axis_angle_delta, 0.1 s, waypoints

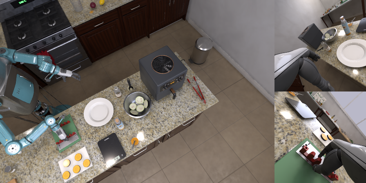R 427 -402 40, -4 -6 -100, 42 -91 4, 15, tips 15 26 124, 15 68 126, 7 42 70. L 561 -15 299, 0 0 -100, -100 0 0, 96, tips 15 12 123, 21 -106 124, 4 -106 125. Base. Camera 1086 -737 1418, -2 43 -90, 99 -12 -8

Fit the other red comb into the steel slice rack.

right gripper: 1.5; thumb: 0.0 -0.1 0.0; index: 0.0 0.0 0.0; middle: 0.0 0.1 0.2
left position: 0.0 -0.1 0.0
base: 0.0 0.0 0.0
